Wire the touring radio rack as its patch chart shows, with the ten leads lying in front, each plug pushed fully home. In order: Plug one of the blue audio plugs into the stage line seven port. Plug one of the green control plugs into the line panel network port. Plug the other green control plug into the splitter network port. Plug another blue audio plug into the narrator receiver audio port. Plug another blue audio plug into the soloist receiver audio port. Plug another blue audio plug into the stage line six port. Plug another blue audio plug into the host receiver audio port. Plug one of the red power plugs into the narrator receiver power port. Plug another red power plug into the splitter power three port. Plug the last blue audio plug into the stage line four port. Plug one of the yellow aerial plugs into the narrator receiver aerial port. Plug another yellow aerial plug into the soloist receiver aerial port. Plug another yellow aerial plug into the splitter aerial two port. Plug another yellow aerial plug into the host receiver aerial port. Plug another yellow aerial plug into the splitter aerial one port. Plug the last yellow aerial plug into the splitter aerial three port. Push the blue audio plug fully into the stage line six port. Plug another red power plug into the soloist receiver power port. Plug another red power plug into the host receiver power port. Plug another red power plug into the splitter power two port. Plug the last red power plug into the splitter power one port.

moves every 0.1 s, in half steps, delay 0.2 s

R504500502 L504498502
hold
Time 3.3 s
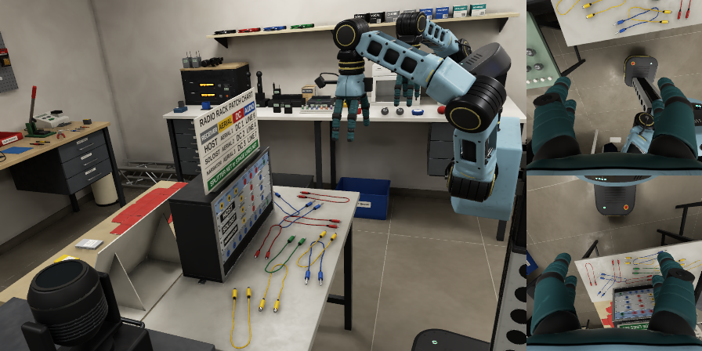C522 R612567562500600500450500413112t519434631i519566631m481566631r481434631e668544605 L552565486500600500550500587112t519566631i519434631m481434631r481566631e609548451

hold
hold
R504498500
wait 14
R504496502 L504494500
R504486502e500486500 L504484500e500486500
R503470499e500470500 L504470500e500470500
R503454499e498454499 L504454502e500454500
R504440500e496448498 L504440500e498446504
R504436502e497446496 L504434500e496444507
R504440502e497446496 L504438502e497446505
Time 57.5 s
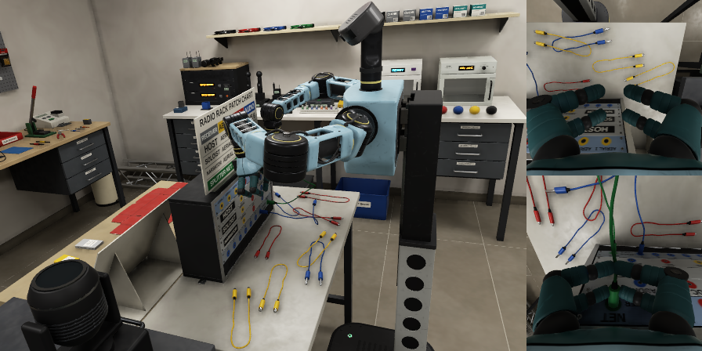C522 R503637614497600501469500405000t519492607i519507607m481513607r481487608e562570663 L489619511518598493463500407020t519518609i519482609m481482609r481518609e509566444

Rt500496501i500506501m500503501r500496501
Ri500501500r500499500
Ri500499500
R504492500
R511482497
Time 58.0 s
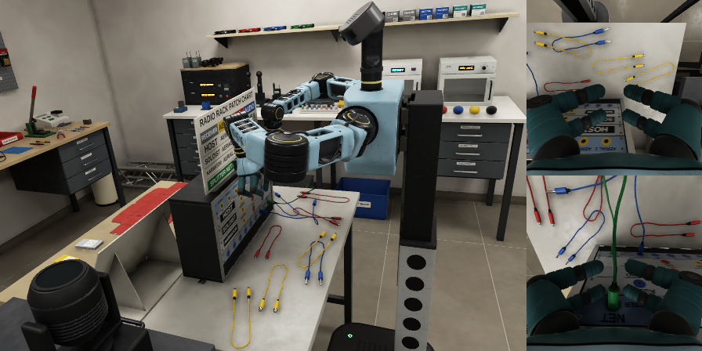C522 R503637614497600501469500405022t519481609i519519609m481519609r481481609e562570663 L489619511518598493463500407020t519518609i519482609m481482609r481518609e509566444

R519466494
R531456494499500497500
R548458499e530480516
R569472510498504495500e547484523
R590502531498524495500
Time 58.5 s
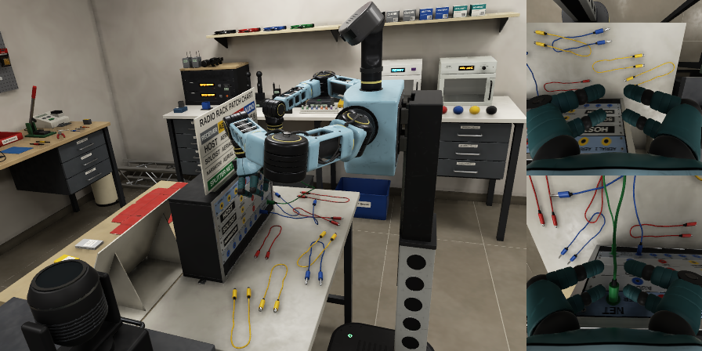C522 R506631613497600501469500405021t519481609i519519609m481519609r481481609e565568665 L489619511519598493463500407020t519518609i519482609m481482609r481518609e509566444

R603536549498550495500
R602570560497580496500 L504498502
R591594563499604497500
R574606561499620497500
R562612557501626498500e571534511
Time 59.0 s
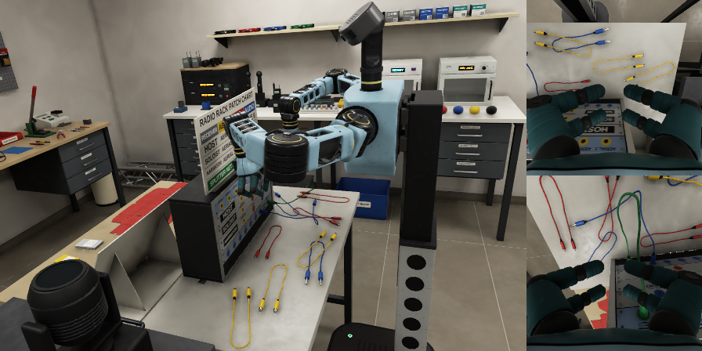C522 R525637621499600500441499420021t519481609i519519609m481519609r481481609e584571672 L489619511519598493463500407020t519518609i519482609m481482609r481518609e509566444

R557616558500626500500
R554620559500620500500
R555616557500602500500
R551606553502580501500
R543584542502548501500
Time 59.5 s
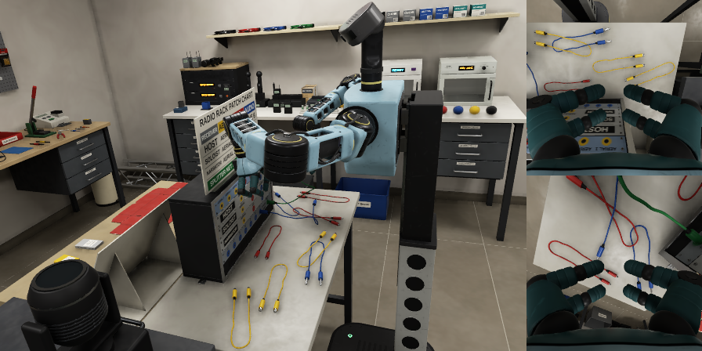C522 R537662634500600499400500498021t519481609i519519609m481519609r481481609e598579674 L489619511518598493463500407020t519518609i519482609m481482609r481518609e509566444

R531560531
R522536519
R512520511500502500500
R507510504
R505506503
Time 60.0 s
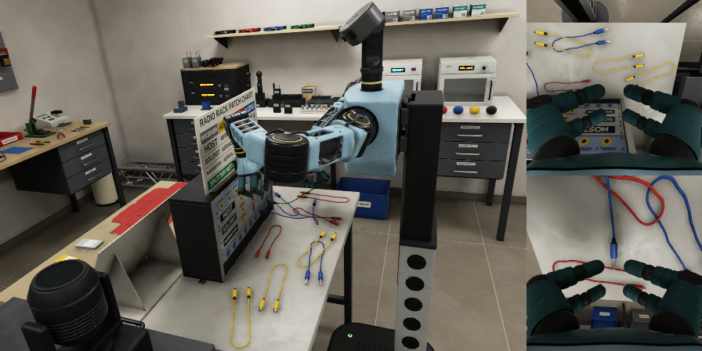C522 R545677642500600500403500526021t519481609i519519609m481519609r481481609e602582673 L489619511518598493463500407020t519518609i519482609m481482609r481518609e509566444

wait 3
R501498498
hold
R499498497
R500498496
hold
